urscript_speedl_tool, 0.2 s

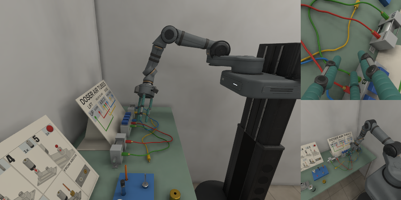R -47 384 748, -15 82 -56, -16 -58 -80, 42. Base. Camera 477, 0 34 94, 100 -1 0

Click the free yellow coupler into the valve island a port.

speedl(in_tool([0.033, 0.098, 0.069, 0.09, 0.43, -0.60]), a=5)
rq_move(171)
set_base([0.000, 0.000, 0.00])
